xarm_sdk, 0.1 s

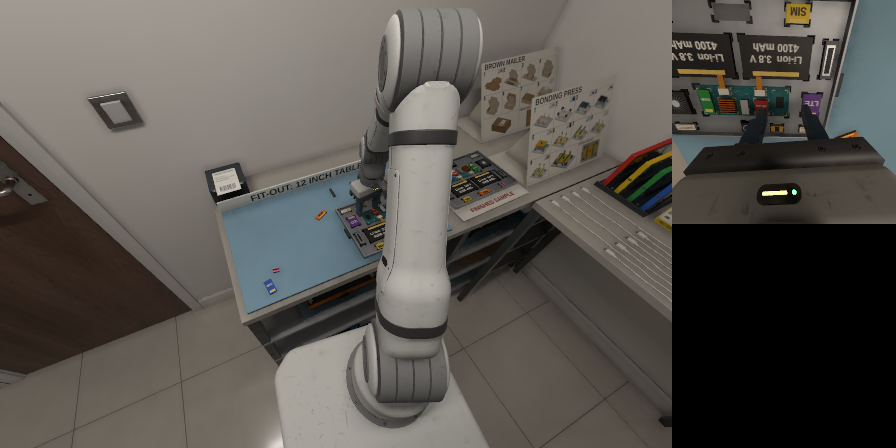R 511 -133 59, 0 0 -100, -24 97 0, 49. Base. Head -17 52. Camera -4 127 697, 59 -18 -78, -29 -96 0
arm.set_servo_cartesian([510.6, -133.3, 58.6, -179.9, 0.1, -165.9])
arm.set_gripper_position(381)
base.move(0.0, 0.0, 0.0)
head.move(-17.1, 51.5)

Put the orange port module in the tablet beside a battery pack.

arm.set_servo_cartesian([531.7, -82.2, 58.3, -179.9, 0.1, -157.4])
arm.set_gripper_position(420)
